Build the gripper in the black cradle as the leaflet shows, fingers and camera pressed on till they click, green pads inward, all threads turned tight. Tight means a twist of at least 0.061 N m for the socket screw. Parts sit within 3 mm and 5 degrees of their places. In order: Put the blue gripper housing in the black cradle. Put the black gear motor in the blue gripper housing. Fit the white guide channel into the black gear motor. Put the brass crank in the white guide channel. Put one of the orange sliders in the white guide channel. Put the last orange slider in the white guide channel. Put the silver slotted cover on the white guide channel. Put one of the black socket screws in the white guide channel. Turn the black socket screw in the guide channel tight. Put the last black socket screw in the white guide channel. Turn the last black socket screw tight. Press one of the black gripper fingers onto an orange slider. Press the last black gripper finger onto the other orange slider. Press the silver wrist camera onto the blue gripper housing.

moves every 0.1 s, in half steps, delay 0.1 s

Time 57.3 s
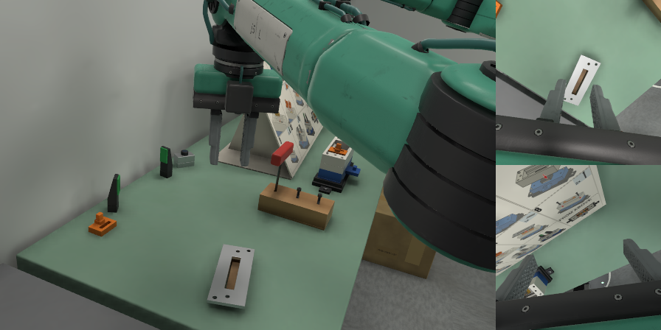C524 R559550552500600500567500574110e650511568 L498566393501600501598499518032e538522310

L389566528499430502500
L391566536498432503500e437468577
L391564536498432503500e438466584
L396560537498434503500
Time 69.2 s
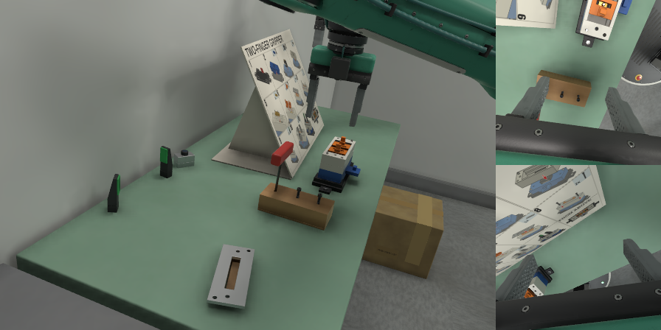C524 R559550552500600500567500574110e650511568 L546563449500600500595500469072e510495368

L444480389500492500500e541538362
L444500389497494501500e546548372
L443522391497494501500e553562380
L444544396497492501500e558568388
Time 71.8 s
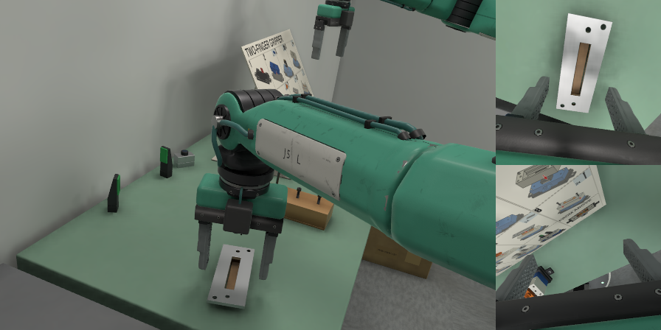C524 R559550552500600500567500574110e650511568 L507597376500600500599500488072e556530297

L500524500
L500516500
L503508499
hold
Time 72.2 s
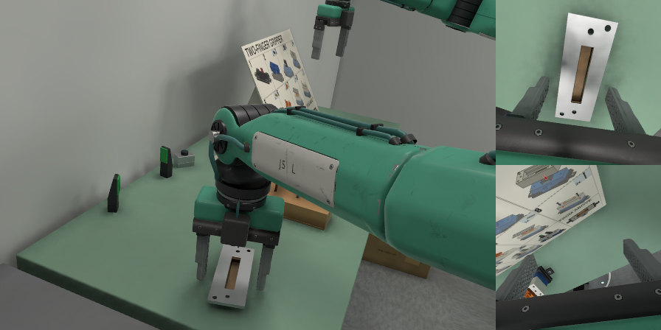C524 R559550552500600500567500574110e650511568 L506601376500600500599500488072e555529298

L503498499
hold
L502498501500500500460
L502498501500500500460
L502496501500500500460
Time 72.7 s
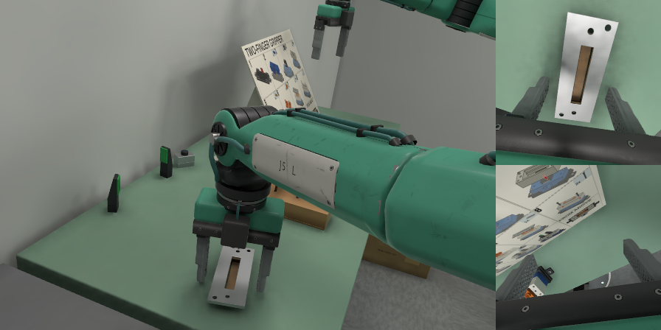C524 R559550552500600500567500574110e650511568 L506602376500600500599500488062e555529298

L503496499500500500460
L503494499500500500490
L505474503500500500490
L509448512500502500490e501508498
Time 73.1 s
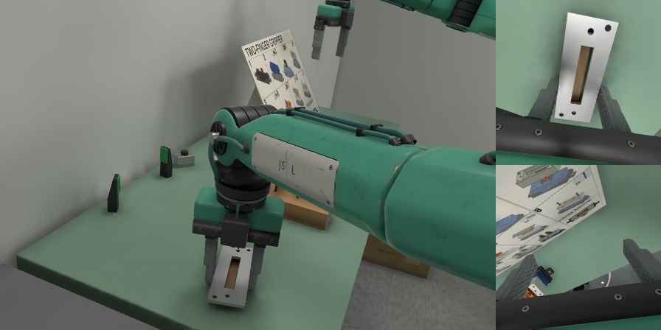C524 R559550552500600500567500574110e650511568 L506601376500600500599500488049e555529298

L522424534502504501500
L534408557500506500500
L546404573498506499500
L549404584500508500500
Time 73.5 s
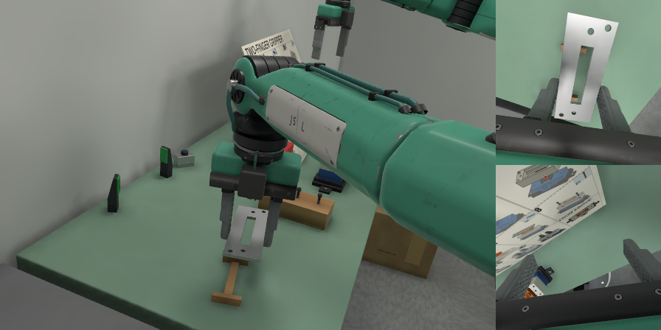C524 R559550552500600500567500574110e650511568 L511585384500600500599500485049e553529299

L552406586500508500500
L553408584501508498500
L553408584501506498500
L554408587501508498500
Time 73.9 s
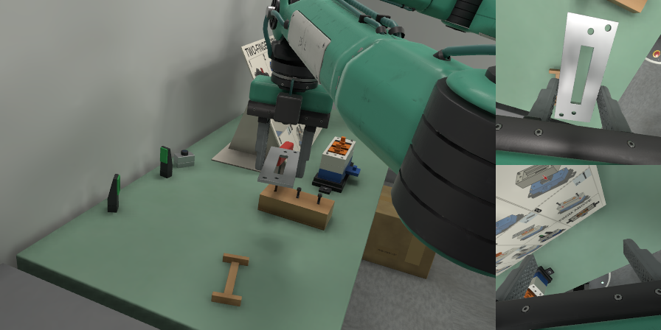C524 R559550552500600500567500574110e650511568 L521566401499600500598501480049e540522308

L555412589500508500500e428430585
L557418593500508500500e432418597
L562440600500506500500e437416609
L567472608501506498500e443424619
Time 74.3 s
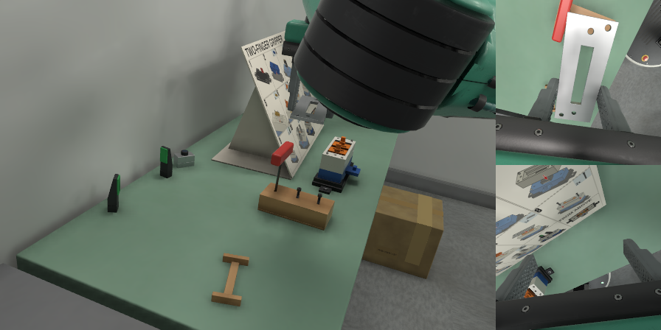C524 R559550552500600500567500574110e650511568 L532549420499600499597501475049e525509326

L566512610501508498500e448440630
L564540609501508498500e454456635
L562558605503506499500e462474638
L561564602503506499500e472484645
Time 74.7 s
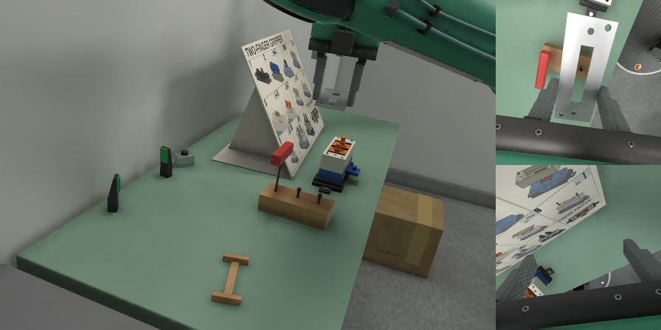C524 R559550552500600500567500574110e650511568 L545553442500600499595500469049e514495352

L561566602502508501500
L560566599502508501500
L558570596503508499500
L552570586503506499500e503524627
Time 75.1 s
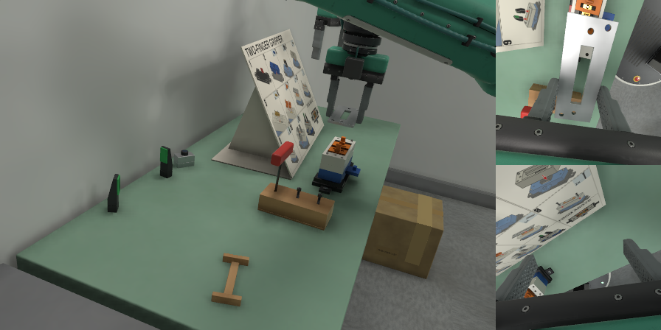C524 R559550552500600500567500574110e650511568 L558567462499600499593500464049e509493382

L535564559503504499500e505526591
L520556533502504501500
L509534512
hold
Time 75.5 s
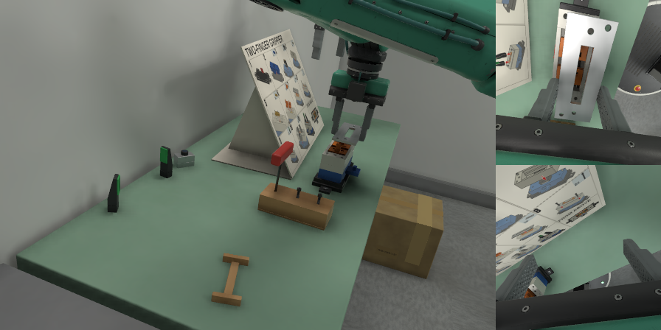C524 R559550552500600500567500574110e650510568 L564579473500600499592500461049e509498402

hold
hold
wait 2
L501500498
hold
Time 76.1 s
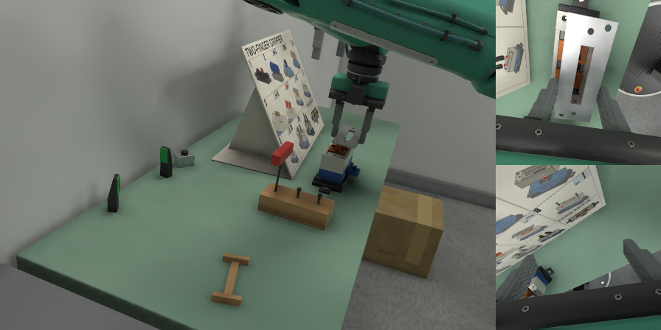C524 R559550552500600500567500574110e650511568 L564580474500600500592500461049e509499403

L501500498
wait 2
L500498500
L497500501
L495502501
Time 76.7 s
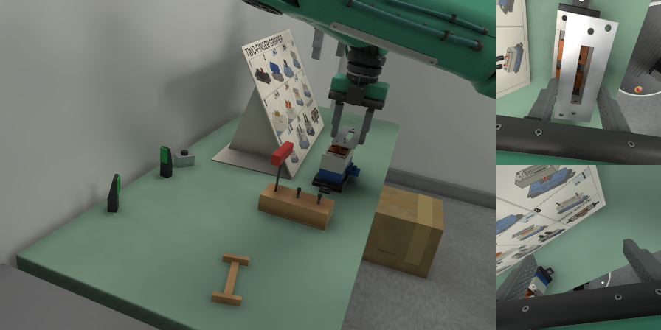C524 R559550552500600500567500574110e650511568 L564580474500600500592500461049e509499403

L492502502
L491502504
L494502503500498500500
L495502501
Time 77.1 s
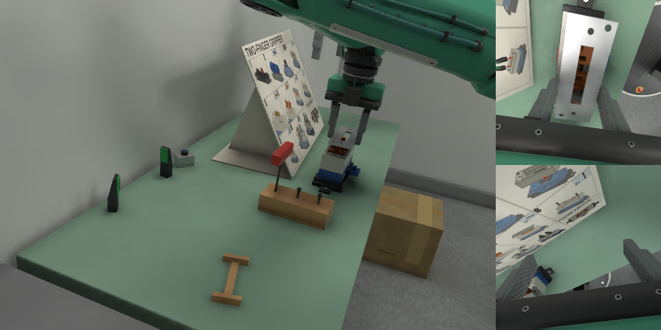C524 R559550552500600500567500574110e650511568 L562581474500600500592500461049e509500403

L495502501
L497504501
L500504500
L501504498
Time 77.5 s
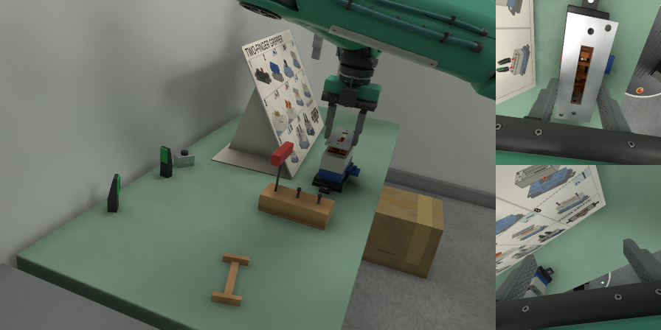C524 R559550552500600500567500574110e650511568 L561582475500600500592500462049e509501402

L501504498
L501504498
L503506499
L503508499
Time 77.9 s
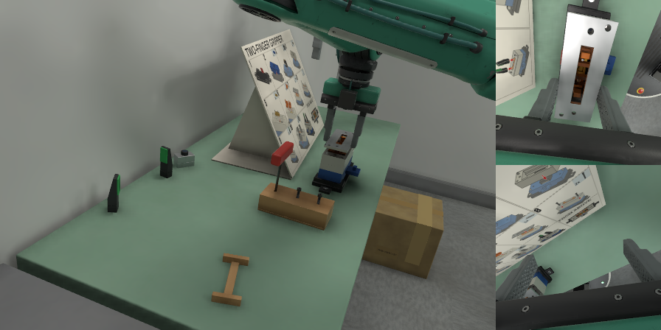C524 R559550552500600500567500574110e650511568 L561583475500600500592500462049e509501403

L501510498
L501510498
L501510498
L502510501
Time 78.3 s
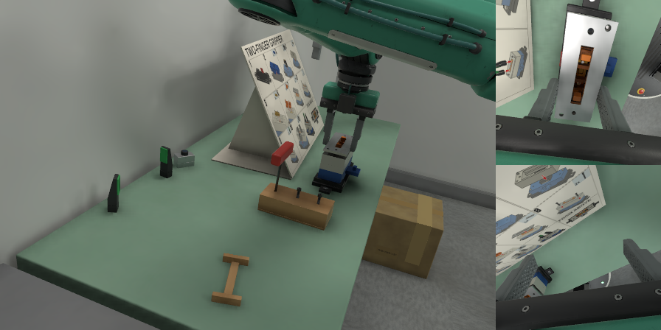C524 R559550552500600500567500574110e650511568 L561585475500600500592500462049e509503403

L500508500
L501504498
hold
L501504498
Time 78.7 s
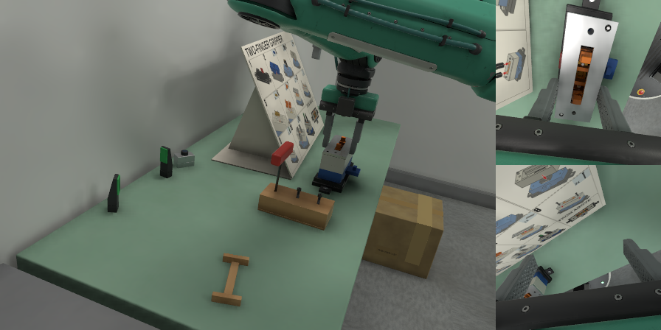C524 R559550552500600500567500574110e650511568 L561587475500600500592500462049e509504403

hold
hold
L501498498500500500500
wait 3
L501498498500500500512
hold
hold
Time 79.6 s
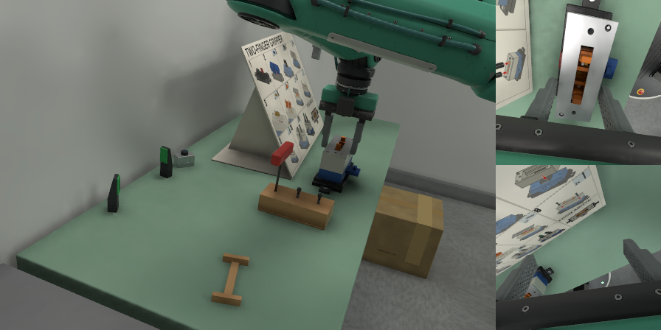C524 R559550552500600500567500574110e650511568 L561587475500600500592499462061e509504403

hold
L502494497500498500500
L503478488501490503500
L504464470501478503500
L505464436500462500500
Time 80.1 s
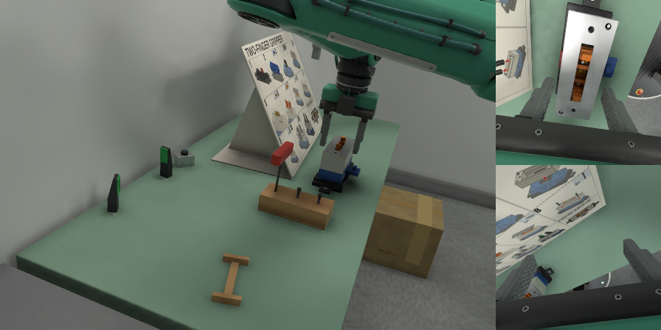C524 R559550552500600500567500574110e650511568 L561585474500600500593500464061e508503402

L501478406500448500500
L487492391500440500500e492500387
L466504390500438500500e500508373
L440514403500438500500
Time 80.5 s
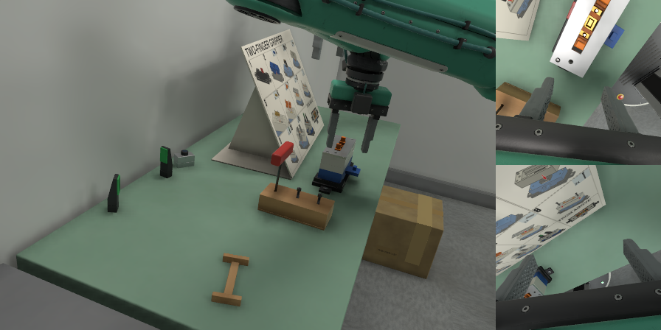C524 R559550552500600500567500574110e650511568 L560580457499600500600501498061e507501385

L424522419498440499500
L415526435498442499500
L420524447500448500500
L435518460500458500500
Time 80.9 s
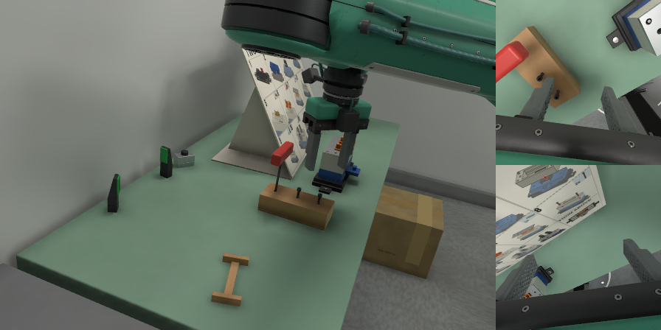C524 R559550552500600500567500574110e650511568 L545584440500600500591500541061e510507357

L456510472500470500500e515508462
L480504486499486502500
hold
hold
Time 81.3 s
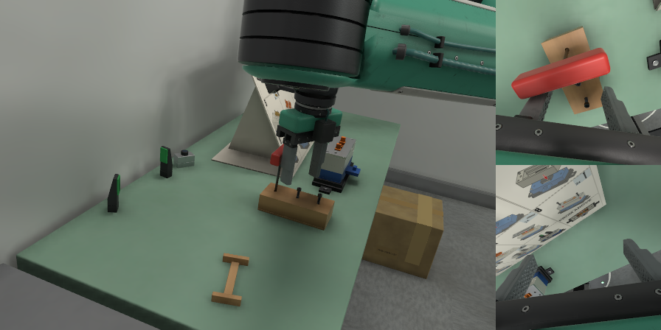C524 R559550552500600500567500574110e650511568 L535587434500600500580500561061e513509346

hold
hold
hold
L503496502
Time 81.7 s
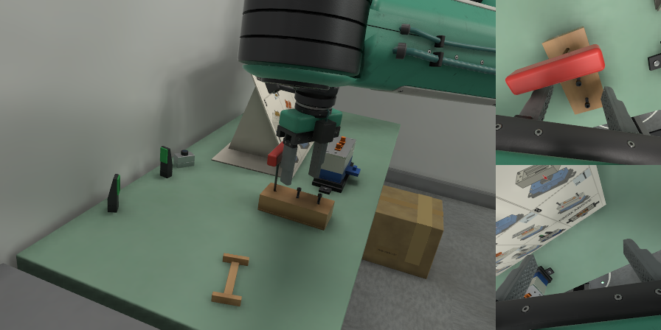C524 R559550552500600500567500574110e650511568 L535587434500600500580500560061e513509346

hold
hold
hold
L504512498500500500462
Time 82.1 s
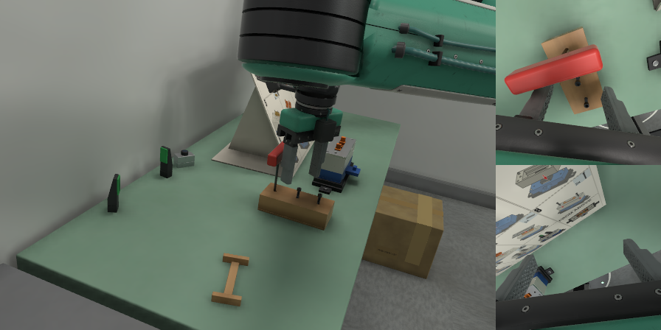C524 R559550552500600500567500574110e650511568 L535587434500600500580500560061e513509346

L504526498
L504528498
L503520499
L503510499
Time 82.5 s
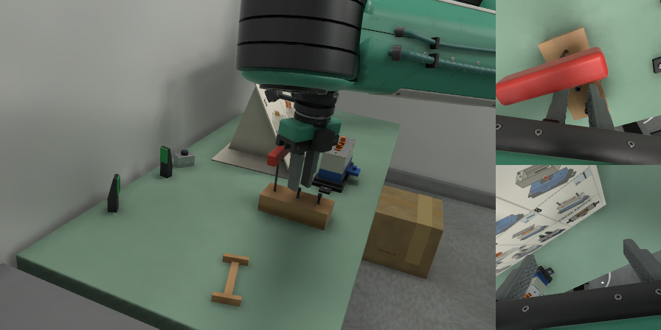C524 R559550552500600500567500574110e650511568 L536592434500600500580500560023e513511347

hold
L503498499
hold
L503498499500500500477
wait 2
